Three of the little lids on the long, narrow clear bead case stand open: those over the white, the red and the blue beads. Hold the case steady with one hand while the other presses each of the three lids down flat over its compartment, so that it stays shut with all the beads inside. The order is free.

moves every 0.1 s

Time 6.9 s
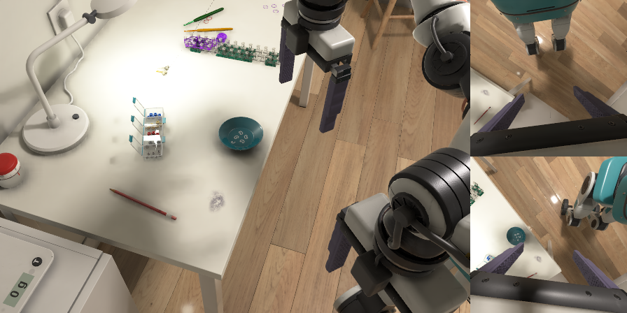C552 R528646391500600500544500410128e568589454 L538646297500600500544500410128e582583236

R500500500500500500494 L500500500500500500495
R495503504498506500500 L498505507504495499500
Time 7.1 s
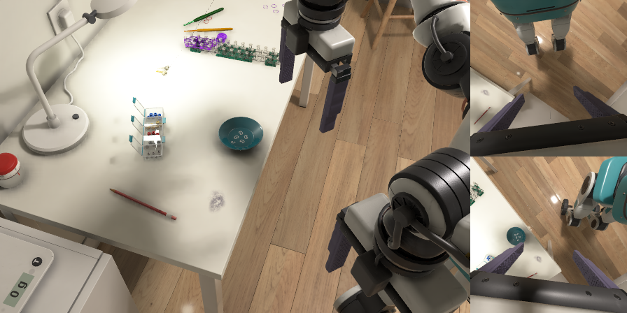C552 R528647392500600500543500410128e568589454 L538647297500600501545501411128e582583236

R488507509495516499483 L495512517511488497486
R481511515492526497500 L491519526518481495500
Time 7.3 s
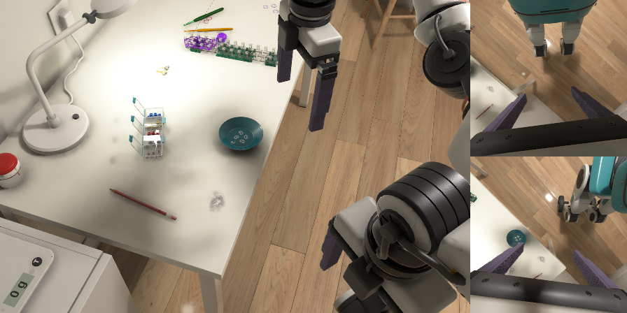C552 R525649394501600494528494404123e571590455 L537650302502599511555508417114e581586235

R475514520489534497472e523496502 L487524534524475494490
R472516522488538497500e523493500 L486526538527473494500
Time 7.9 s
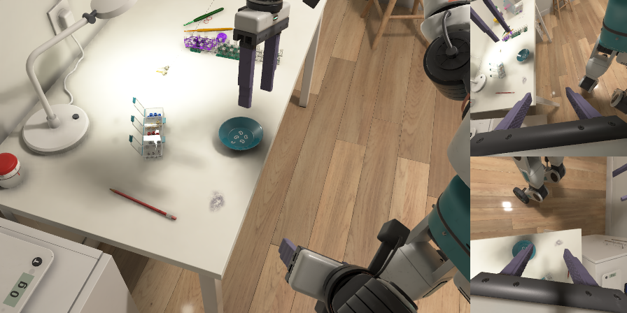C552 R505659409492595469443470424079e581589456 L526667327491575566594529481089e580610226

R469515524489538497489e503502501 L481524536527471494491e505537492
R473513521490533498500e502498500 L484519530524476495500e503529497
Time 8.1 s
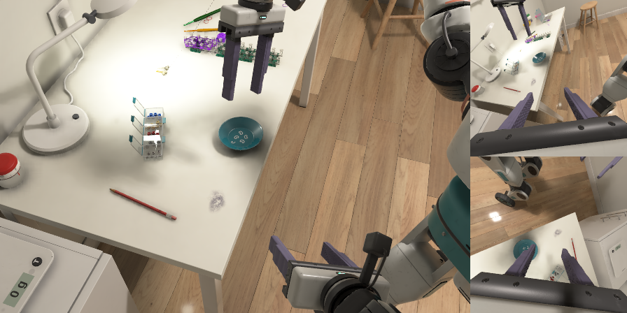C552 R499663415485592464423466446068e581590456 L522672335479562576597525506080e581618224

R480510516493524499500 L488514521518482497500
R485507512495519499500 L491511516514486497500
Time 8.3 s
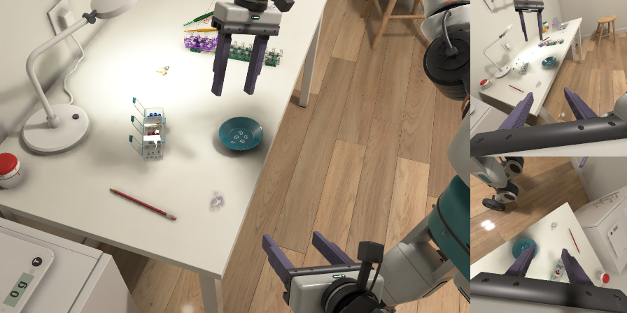C552 R495665418480590462415465462068e581589456 L520675339471553580595521521080e581623224

R486507511495518499500 L492510516512487497500
R485508512495518499489e500499500 L493510518512488497494e480460525
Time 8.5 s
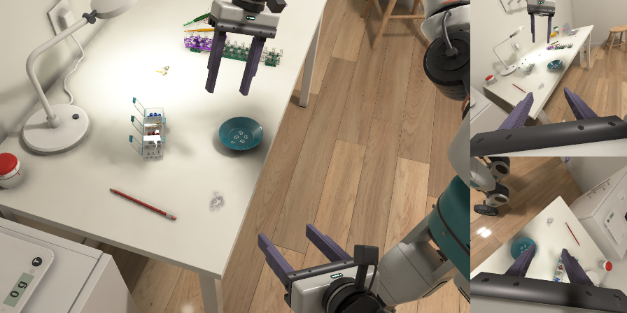C552 R491666420475589462410464476059e581589456 L518677343464546581593516532074e579622226

R483508514494520498500e497501500 L493509516512488497500e473446538
R482509516493523498500 L490509510512488497500e480471535
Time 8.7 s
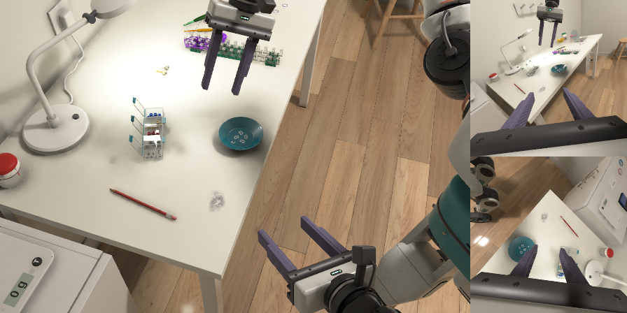C552 R487668424470587461407465493057e580589456 L517679346458539582590510542074e573610235

R480510516493524498490 L488509508511487498500e487504522
R476512519491529498500 L491508510510488498500e492521511
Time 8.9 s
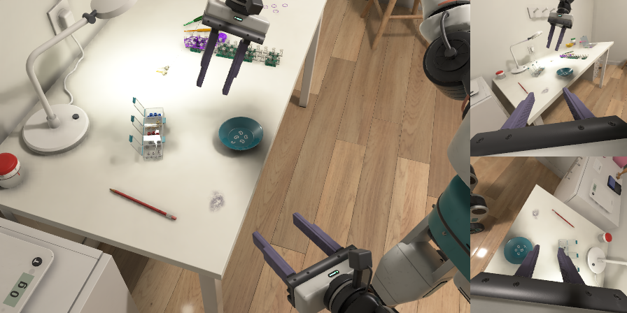C552 R483670428464586463407467514047e579590456 L514681348451533581586504551074e571611239

R471515525489536497489 L493508509508491498500e496525504
R469515528489539497500 L496504505504495499497e498517503
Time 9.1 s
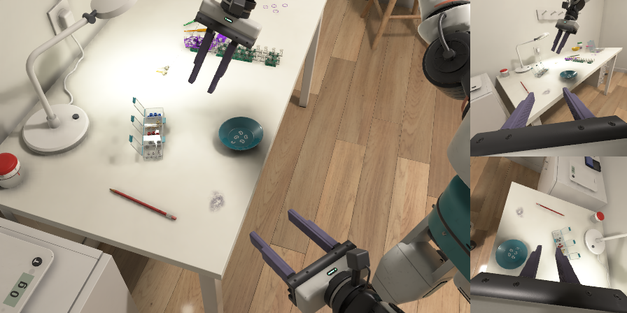C552 R476674434456584467414472543036e576590456 L513683350447530579583500556074e569616241

R469516528489539497489 L499501501501498500500e499506502
R469516529488539497500
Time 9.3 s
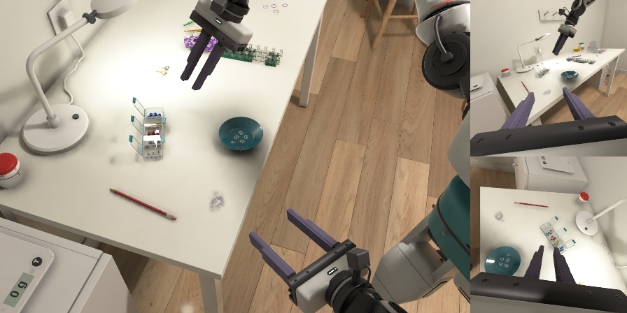C552 R469678440449582474431479569025e572590455 L513683350446529579582500557074e569618241

R470517528488539497494
R473521524490537497500
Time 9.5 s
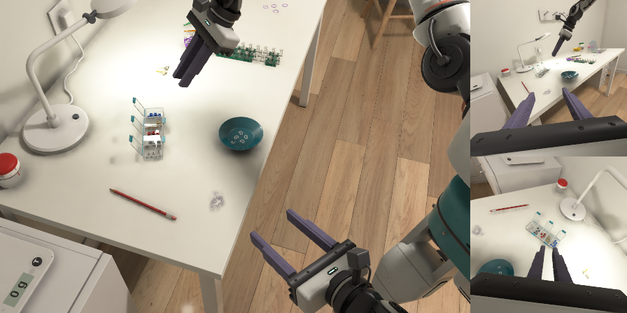C552 R463682446445582482454488588019e567590454 L513683350446530579582500557071e569618241

R476524519491533498500 L500500500
R482527511492526499500
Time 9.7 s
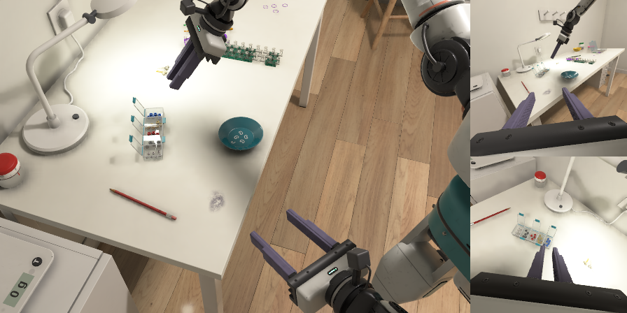C552 R458688450443582490475495597019e559590452 L513683350446530579582500557071e569618241

R487527504494519499500
R492521500497512499500
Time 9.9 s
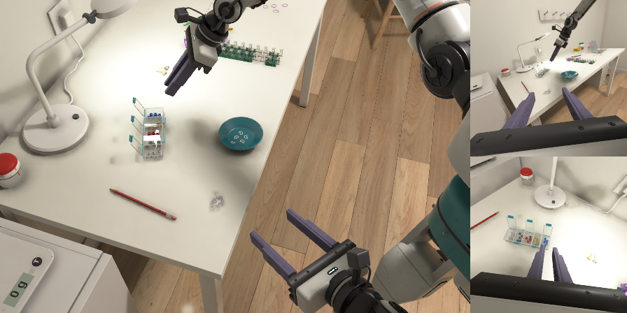C552 R455694451443582494488499599019e554591450 L513683350446530579582500557071e569618241

R496513500499507500500
R498506500499503500500
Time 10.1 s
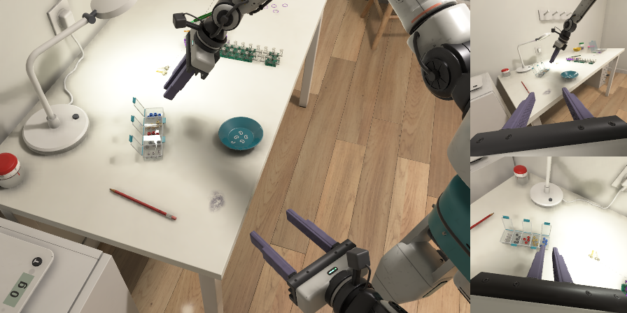C552 R455696451443582495492500600019e551592448 L513683350446530579582500557071e569618241

hold
R500500500500500500500
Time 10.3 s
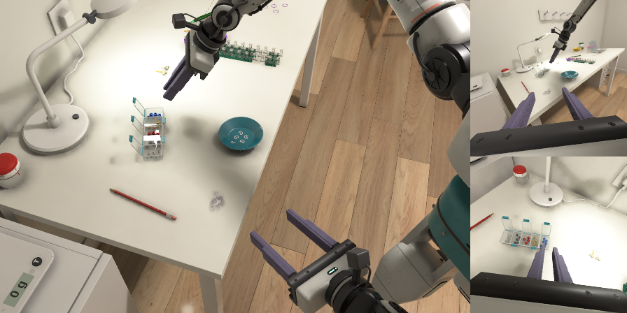C552 R454696451443582495492500600019e550592448 L513683350446530579582500557071e569618241

hold
hold
R490509499
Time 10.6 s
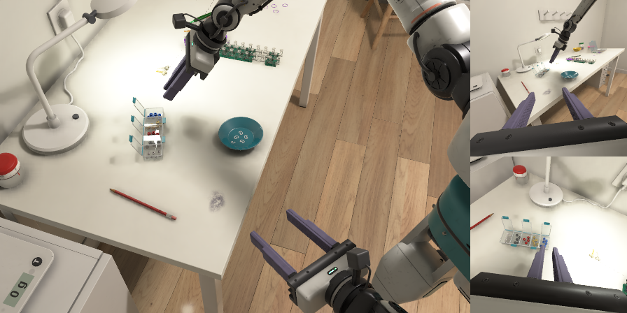C552 R455696451443582495492500600019e550592448 L513683350446530579582500557071e569618241

R480519499
R480522500
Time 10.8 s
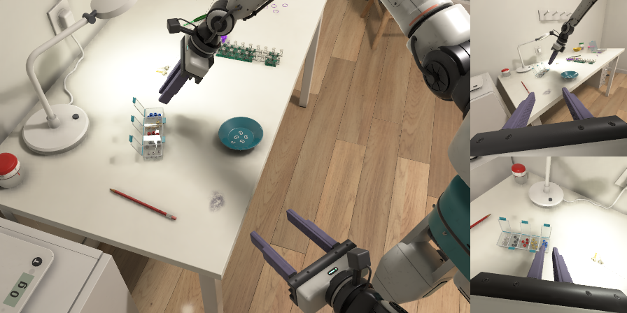C552 R450700450443582495492500600019e547597448 L513683350446530579582500557071e569618241

R484517500
R489512499
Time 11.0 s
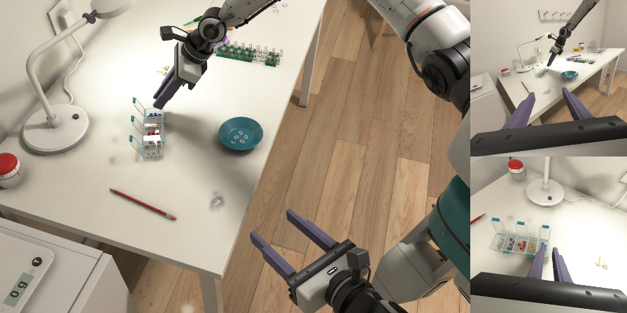C552 R446704450443582495492500600019e544603448 L513683350446530579582500557071e569618241

R493510499500500500497
R495507499
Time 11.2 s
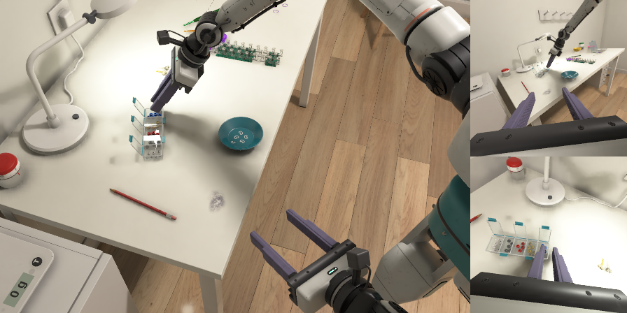C552 R445707450443582495492500600019e543606448 L513683350446530579582500557071e569618241

R496505500
R498503500
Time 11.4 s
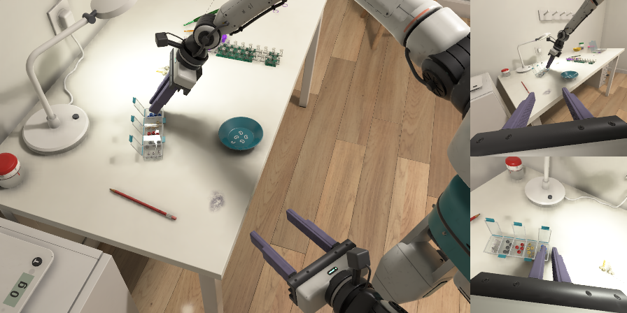C552 R444708450443582495492500600016e543608448 L513683350446530579582500557071e569618241

hold
hold
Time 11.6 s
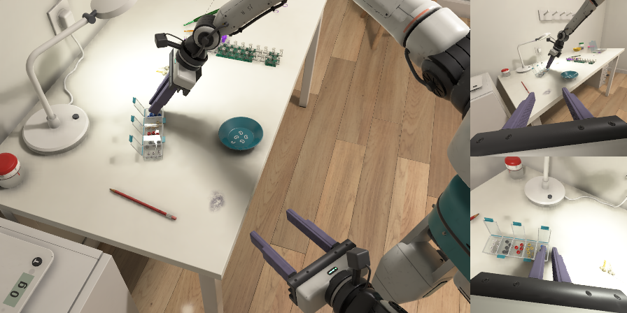C552 R444708450443582495492500600016e543608448 L513683350446530579582500557071e569618241

R500500500500500500484
hold
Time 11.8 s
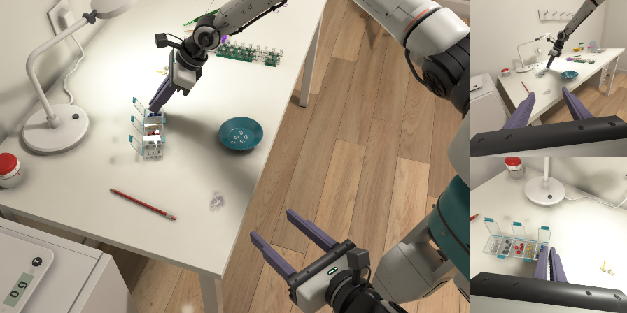C552 R444708450443582495492500600001e543608448 L513683350446530579582500557071e569618241

R500500500
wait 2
R500498500
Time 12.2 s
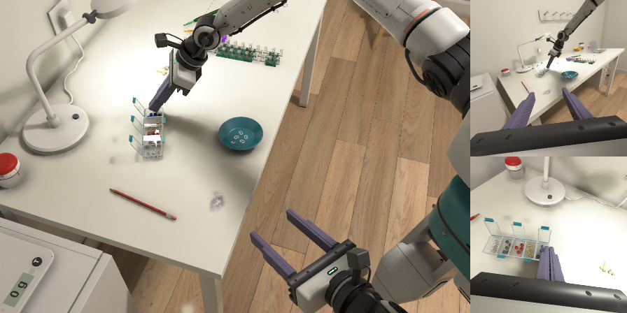C552 R444708450443582495492500600000e543608448 L513683350446530579582500557071e569618241

R500495500
R500492500
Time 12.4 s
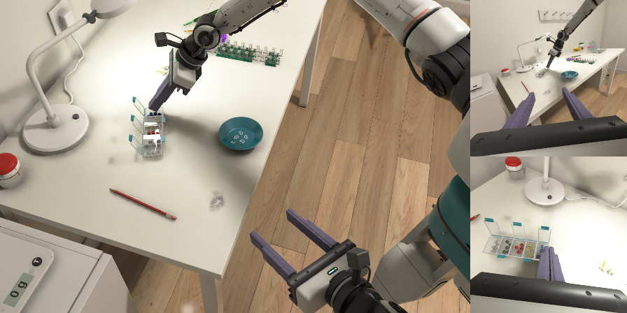C552 R444707450443582495492500600000e543607448 L513683350446530579582500557071e569618241

R500491500
R500494500
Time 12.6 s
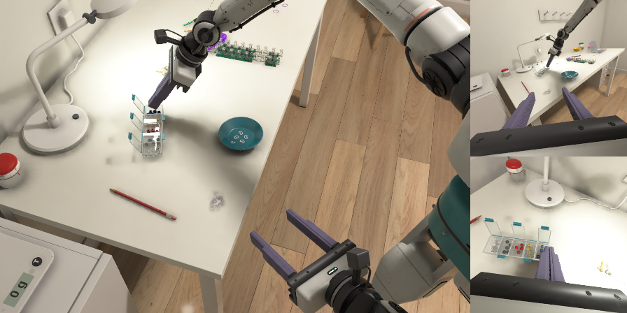C552 R444705450443582495492500600000e543605448 L513683350446529579582500557071e569618241

hold
hold
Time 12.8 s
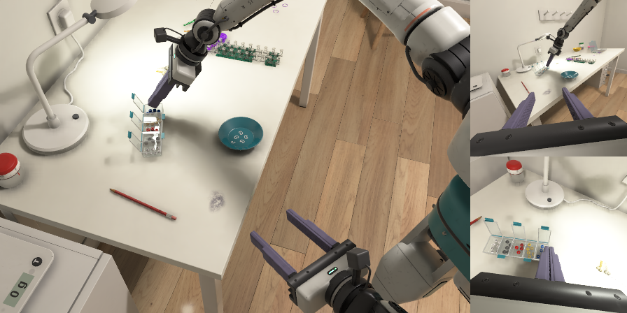C552 R444704450443582495492500600000e543605448 L513683350446529579582500557071e569618241

R506500491500496500500 L498505506e499511502
R514499481500493500500 L495510512e498521505
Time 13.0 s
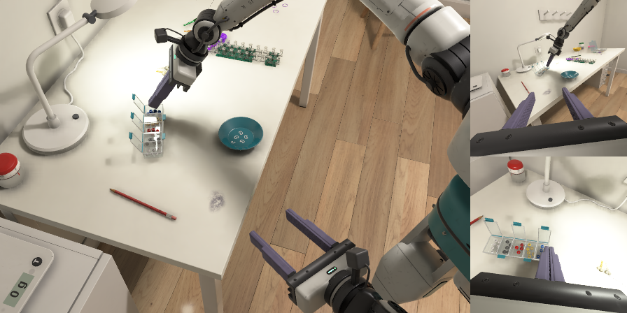C552 R445705449443582494490500599000e543604448 L513684351446530579582500557071e569620241

R521499473500490501500 L493514516e495522513
R526500468500487500500 L492517518e493519519
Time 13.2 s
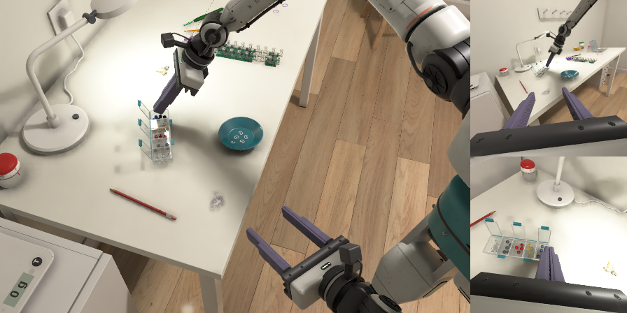C552 R450704443443582490482500598000e546601449 L511687355446529579582500557071e568625243

R527500465500486500500 L492519520e493520522
R528501464500486500500 L491519520e495519520
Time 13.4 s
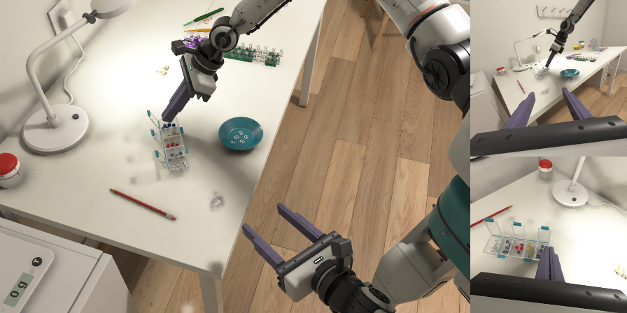C552 R456704435445582484472499596000e548598449 L509691359446529579583500556071e567629248

R528500464499486499500 L491519519e497520519
R528500464499486499500 L491518518e500525517
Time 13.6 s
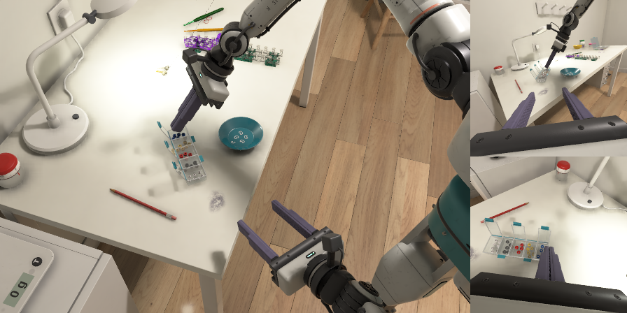C552 R462704427447582478462500592000e551597450 L507696364446529579583500556071e566634252

R528500464500486500500 L491518515e504528512
R527501466500487500500 L492517512e503525514
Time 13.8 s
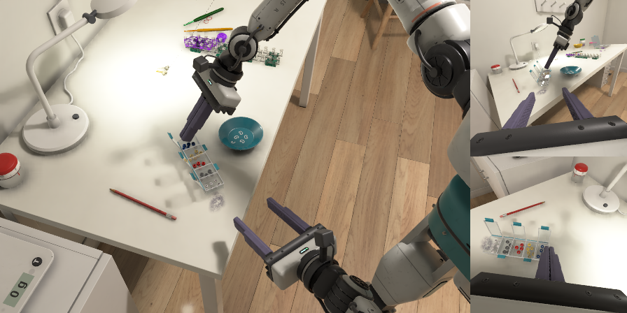C552 R468704419449582473452499588000e553595451 L505700367446529579583500556071e567640255

R520505475499490499500 L493515510
R511508486499494499500 L494513509
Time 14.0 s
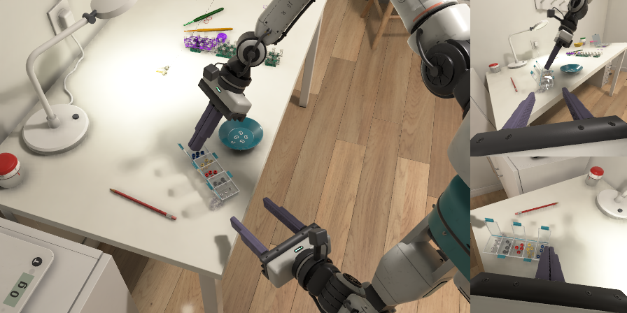C552 R472705414451582470446499584000e554595451 L504702369446529579583500556071e568645258

R505508493 L495510506
R501506497 L498505504
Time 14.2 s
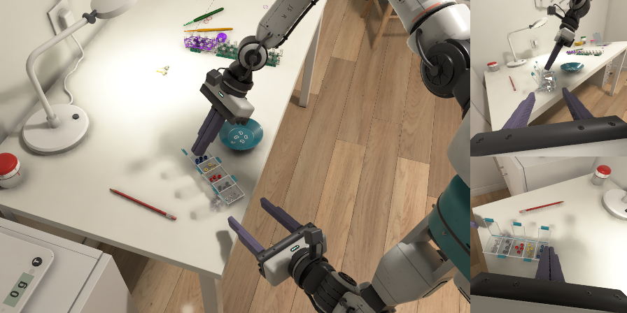C552 R474707412453582468444500583000e554596451 L502705371446529579583500556071e569648260

L499502501e503507501
Le503505498
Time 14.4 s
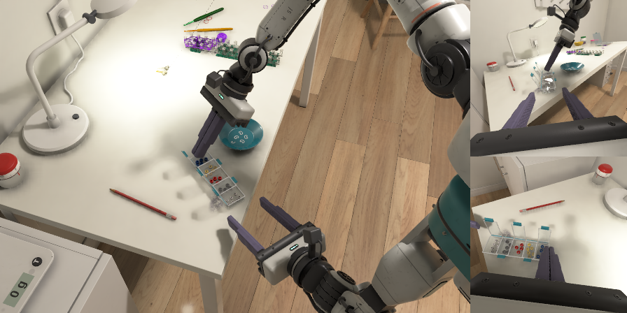C552 R474708411453582467444500583000e553597452 L502706372446529579583500556071e569650261

hold
hold
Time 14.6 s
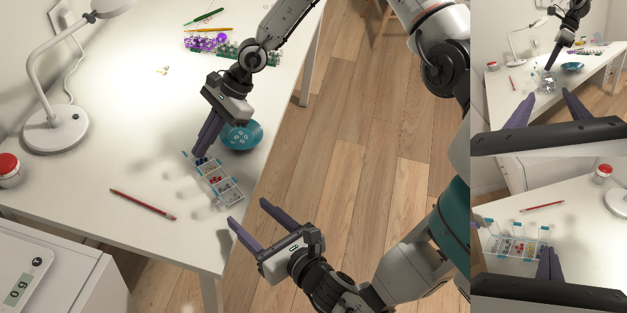C552 R474708412453582467444500583000e553597452 L502706372446530579583500557071e569650260

hold
R500500500500500500516 L494504511500500500497
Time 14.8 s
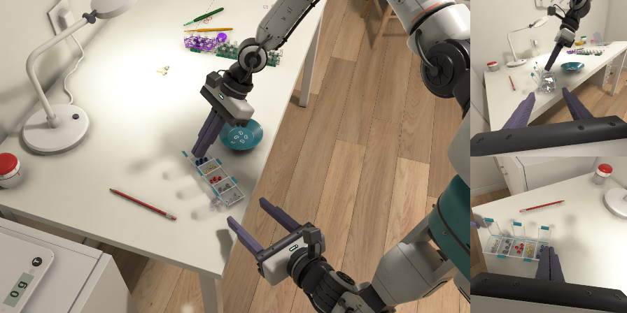C552 R474708412453582467444500583000e553597452 L502706372446530579582500557071e569650260

L488508520501500500495e505518523
L489507518e506517521
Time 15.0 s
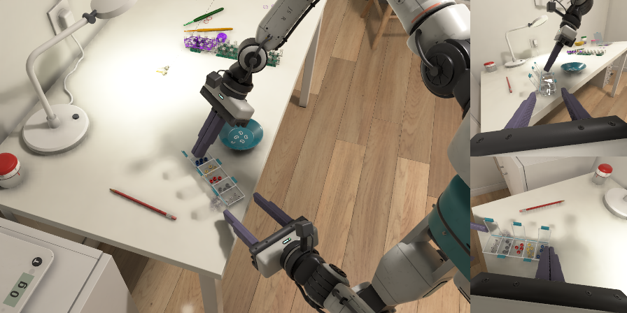C552 R474708412453582467444500583000e553597452 L499708377446529579583500556066e570654265

R501499500 L492504510e505512513
R503496502 L495503506e506512509
